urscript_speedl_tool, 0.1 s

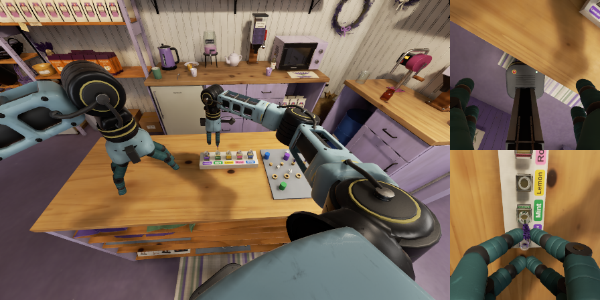R -53 483 509, -4 100 -4, 4 -4 -100, 4, tips 19 -8 132, 19 12 132, -19 7 130, -19 -6 130. L -198 324 224, 0 100 0, 84 0 54, 112, tips 19 66 131, 19 -66 131, -19 -66 131, -19 66 131. Head -33 47. Camera 637, 0 73 68, 100 0 0

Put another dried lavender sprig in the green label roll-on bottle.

speedl(in_tool([-0.010, -0.004, 0.070, 0.00, 0.00, 0.00]), a=5) # right
rq_move(255) # right
set_thumb([0.000, 0.000, 0.000]) # right
set_index([0.000, 0.000, 0.000]) # right
set_middle([0.000, 0.000, 0.000]) # right
set_ring([0.000, 0.000, 0.000]) # right
speedl(in_tool([0.000, 0.000, 0.000, 0.00, 0.00, 0.00]), a=5) # left
rq_move(0) # left
set_thumb([0.000, 0.000, 0.000]) # left
set_index([0.000, 0.000, 0.000]) # left
set_middle([0.000, 0.000, 0.000]) # left
set_ring([0.000, 0.000, 0.000]) # left
set_head([0.00, 0.00])
